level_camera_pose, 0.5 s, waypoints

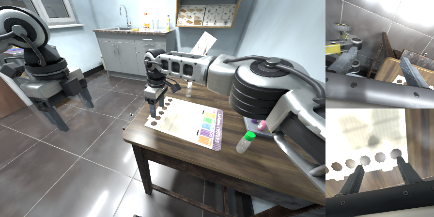R -22 323 393, 0 100 0, -41 0 -91, 68. L -250 228 255, -1 100 0, 21 0 98, 90. Base. Camera 374, 0 63 78, 100 0 0
R495581348500600500459500409068 L438557314499600500521500598090 B500500500

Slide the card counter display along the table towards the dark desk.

R494590348500600500459500409068 L438557314500600500521500598090
